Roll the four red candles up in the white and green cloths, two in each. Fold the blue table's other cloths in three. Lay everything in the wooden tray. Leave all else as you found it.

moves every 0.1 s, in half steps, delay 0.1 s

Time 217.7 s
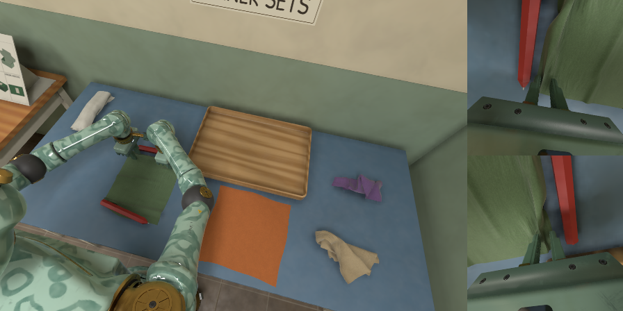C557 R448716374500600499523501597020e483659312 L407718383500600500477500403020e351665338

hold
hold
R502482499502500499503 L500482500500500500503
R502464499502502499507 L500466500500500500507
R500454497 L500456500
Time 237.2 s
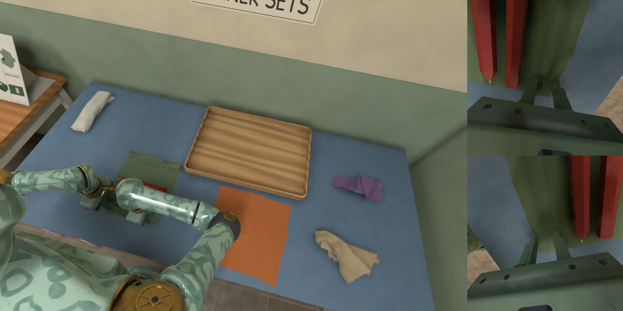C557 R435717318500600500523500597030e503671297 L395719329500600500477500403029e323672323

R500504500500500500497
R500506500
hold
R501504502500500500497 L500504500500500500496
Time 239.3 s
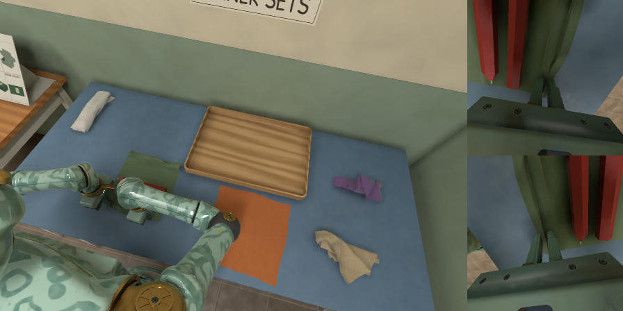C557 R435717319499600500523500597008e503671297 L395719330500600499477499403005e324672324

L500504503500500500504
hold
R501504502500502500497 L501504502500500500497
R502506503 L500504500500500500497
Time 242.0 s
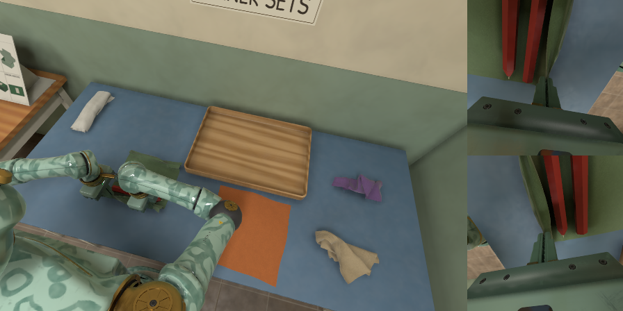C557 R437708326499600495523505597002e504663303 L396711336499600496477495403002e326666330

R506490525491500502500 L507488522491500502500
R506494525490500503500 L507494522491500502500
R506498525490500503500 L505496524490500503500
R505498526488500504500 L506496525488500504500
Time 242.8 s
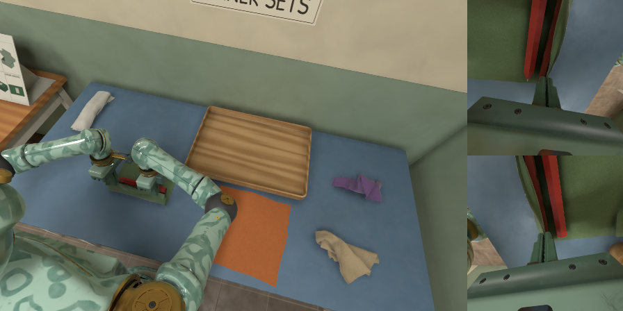C557 R440706339495597478523523595002e499659308 L399708347495597478478477405002e334660337

R507504527490500503500 L506502525491500502500e523502508
R506506525491500502500 L506506525491500502500
R506508525491500502500 L506508525491500502500
R505510524491500502500 L505510524491500502500
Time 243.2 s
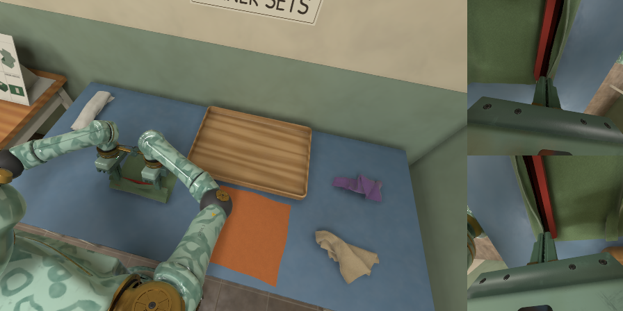C557 R441707345493595470522531593002e495658310 L400710353493595471478470407002e339660339

R504510519493500500500 L504508519494500502500
R502508513496500501500 L503506515496500501500
hold
hold
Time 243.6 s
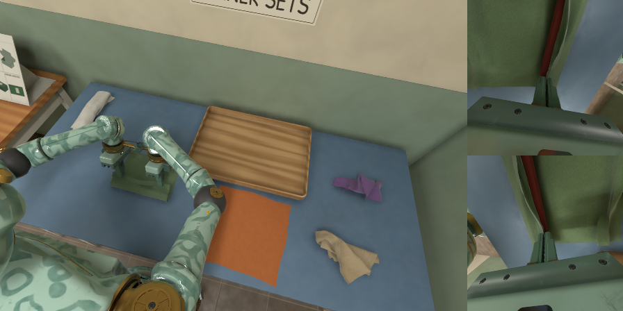C557 R442709348492594467522534591002e492658311 L401711356493594467478466409002e342660340

hold
R501500502 L500502503
R502502506 L500502507
R502504509 L502504509500500503500
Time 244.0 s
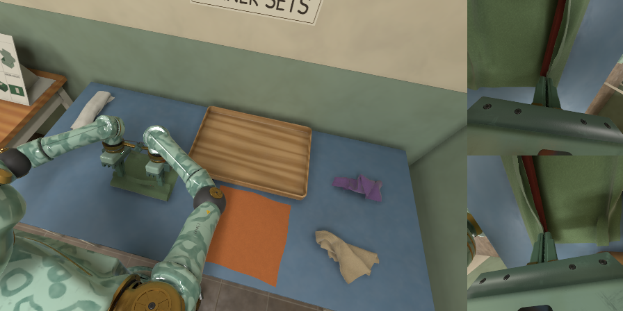C557 R442709349492594467522534591002e492658311 L401712357493594467478466409002e343660340

R500504510 L503506510
R502508509 L503508510
R503510508500498500500 L502510509
R502510506 L500510507
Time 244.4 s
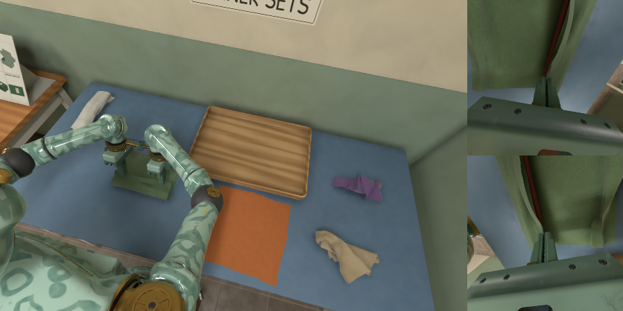C557 R443711351492594466521534591002e490658312 L402714359491594467479465409002e345661340

R501508504 L501508504
hold
hold
hold
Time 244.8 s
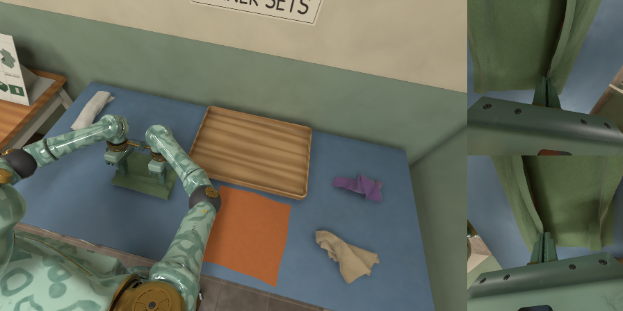C557 R443712352492594467521534592002e489658312 L402715360491594467479466409002e346661340

R501498502500500500510 L501500502500500500510
R501498504500502500509 L501498504500500500509
R501498504 L502498506
R501498504500500500506 L502496506502500499505
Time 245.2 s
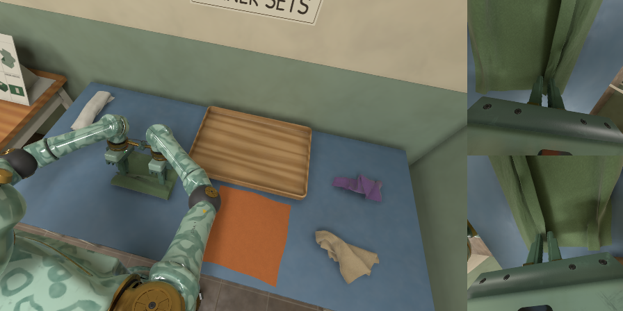C557 R443712352492594467522534591011e488658312 L402715361491594467479466409011e346661340

R501496504
R501496504500500500505 L501498504499500498506
R501498504 L502498506
R502498503 L502496506
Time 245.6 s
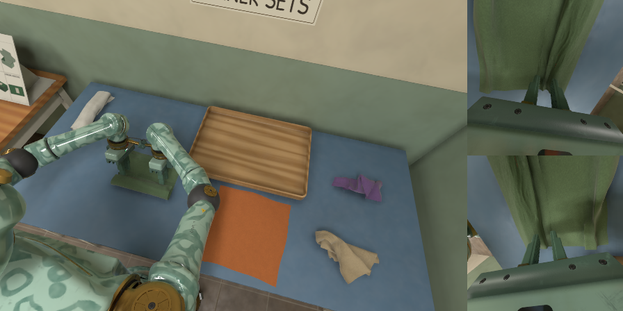C557 R443712354492594466522535591022e488657312 L403714362492594466478465409022e347661340

R501498502
hold
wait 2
R502496506504500499504 L502498506504500499504
R502494513506500498508 L504496512509500498508
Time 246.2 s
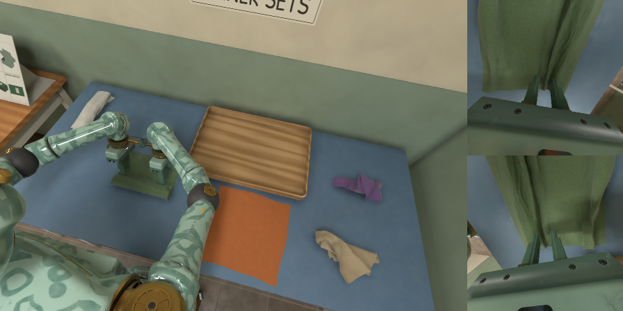C557 R443712354492594467522534591022e488657313 L403714363492594467478466409022e347661340

R504488522512500496500 L505488521513500498500
R505482526519500496503 L506482525518500497503
R506478528524500495500 L506478528521498495500e494504495
R507480527524500495503 L506480528524500495503
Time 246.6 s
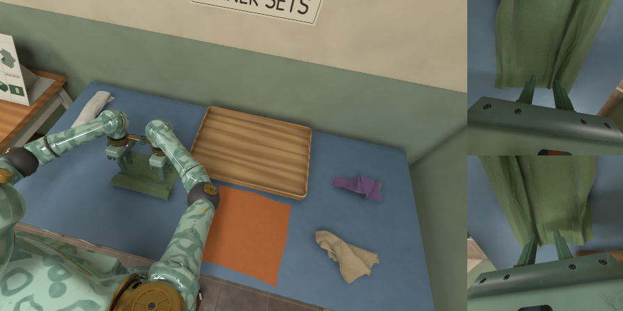C557 R444709359495597477522523595033e489656313 L404711367494597477478476405033e347661340

R509488528521500495500 L506488528522500496500
R507498530518500497503 L508496531519500496500
R506504532516500495500 L509504533516500495500
R508508531515500497500 L508508531516500495504
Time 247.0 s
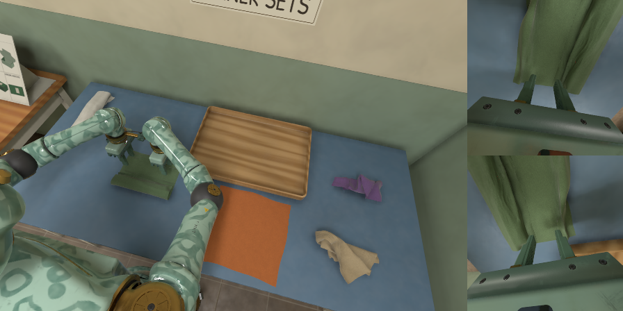C557 R446707365498599490523510597039e490655313 L405709373498600491477490403036e347662339

R506510525513500498500e493512498 L505508526513500498500
R504510519510500497500 L504508519509500498500
L503506510506500498500
R501502502
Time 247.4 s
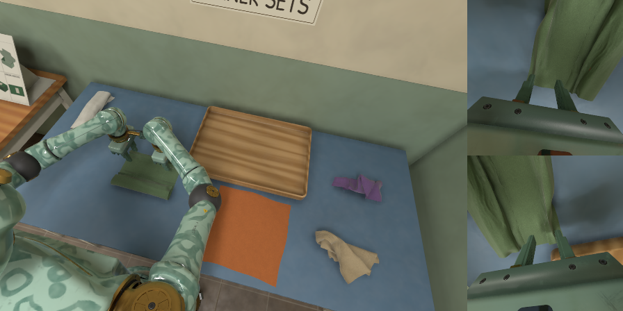C557 R447709371500600500523500597039e488657312 L407712379500600500477500403040e348664338

hold
hold
R501502502500500500497 L501502504500500500496
R501506504500500500496 L503506508500500500490
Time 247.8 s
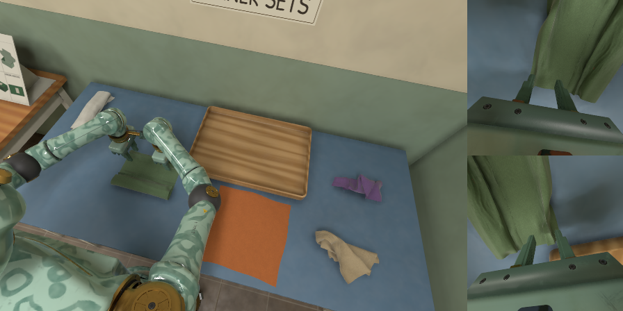C557 R447709371500600500523500597039e488657312 L407712379500600501477501403040e348664338

R502510506500500500496 L504508509
R502514506500500500496 L502512509
R502516503 L501516504
R500516500 L500518500
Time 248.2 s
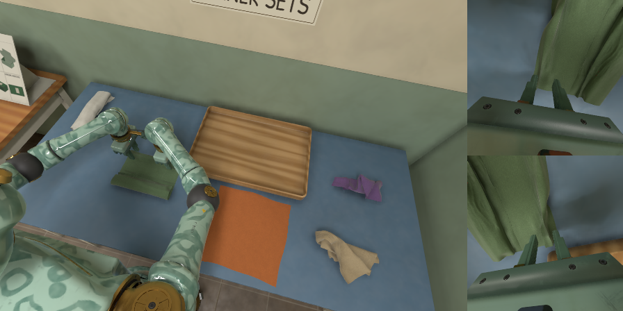C557 R448712373501600500523500597031e487658312 L407714382500600501477501403030e350665338

R499514498 L502516499
R500510500 L500512500
hold
hold
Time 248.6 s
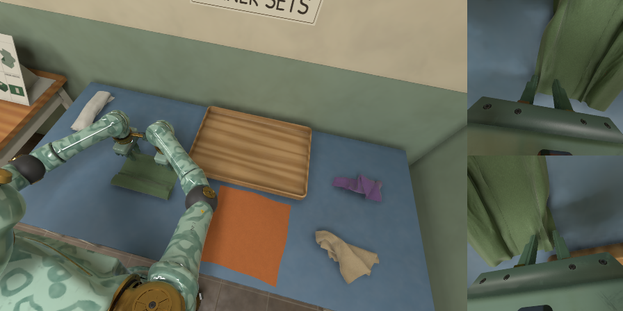C557 R448715373501600500523500597031e486659312 L407718382500600501477501403030e350666337

hold
R500500497 L500500500
R499504498 L500502500
R499506498 L500504500
R499506498 L499506498
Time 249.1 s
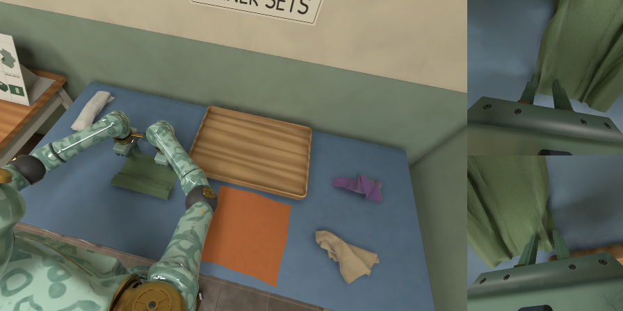C557 R448716373500600500523500597031e486659312 L407718382500600501477501403030e350666337

R502504499 L499506498
R502504499 L500504497
R500506500 L502504499
R499506498 L500506500
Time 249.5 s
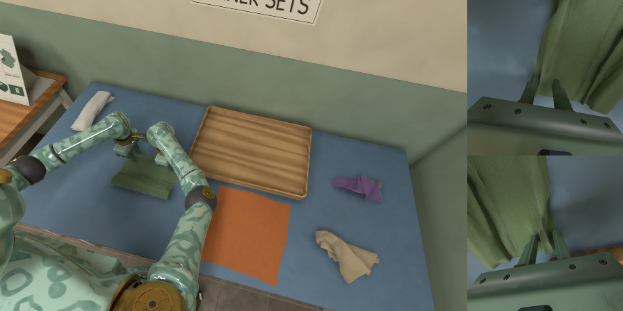C557 R448717373500600500523500597031e486659312 L407719382500600501477501403030e351666337

R499506498 L500506500
L500508500
R499506498498500501496 L499508498500500500495
L499506498
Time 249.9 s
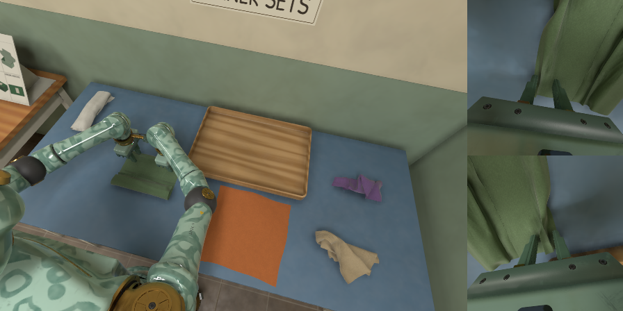C557 R448717373500600501523499597031e486660311 L407720382500600501477501403030e351666337

R500506497500500500497
hold
R500506497497500500497 L499504498500500500496
R500506497497500500500
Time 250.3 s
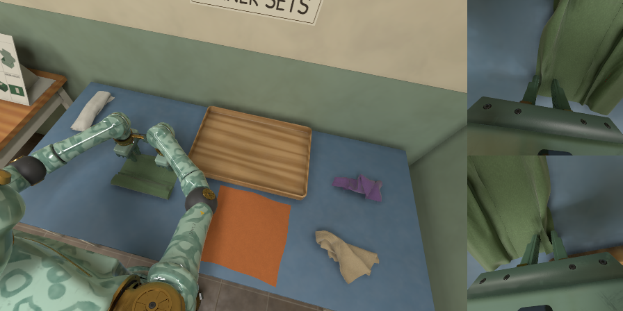C557 R448717372500600501523499597022e486660311 L407720381500600500477500403022e351666337

R500504497 L499506498
R500504497500500500500
R500506497500500500496 L499504498500500500496
L498504497
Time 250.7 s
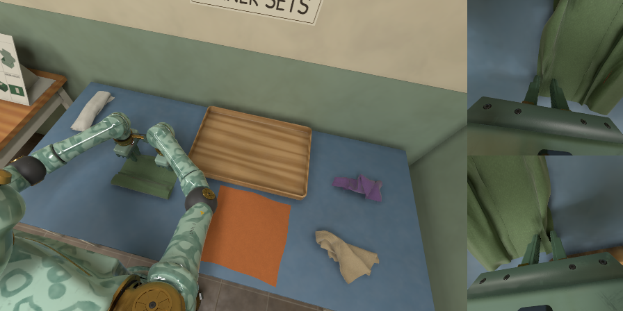C557 R448717372500600501523499597018e486660311 L407720381500600500477500403018e351666337

R500506497497500500497 L499506498
hold
R500506497500500500500
hold
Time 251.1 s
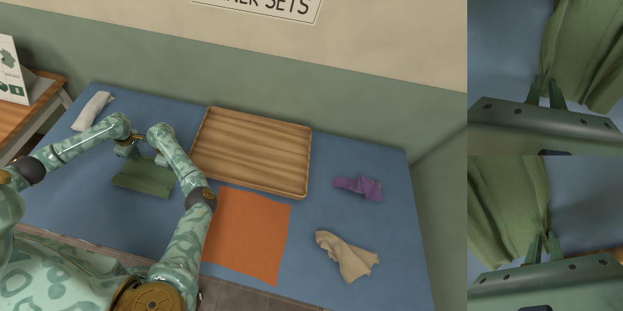C557 R448717372500600501523499597016e486660311 L407720381500600500477500403017e351667337

R500504497
L499504498
R500506497497500500503
L499506498
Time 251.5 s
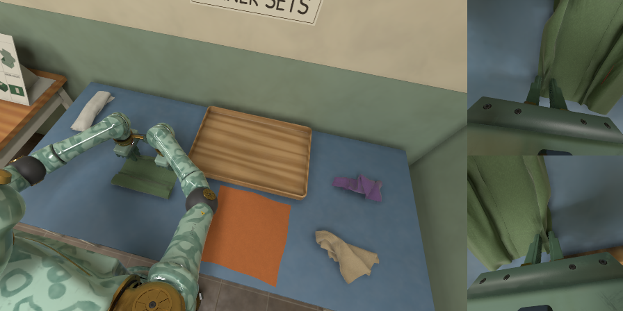C557 R448717372500600501523499597015e486660311 L407720381500600500477500403017e351667337

hold
R500504500500500500497
hold
R502506499
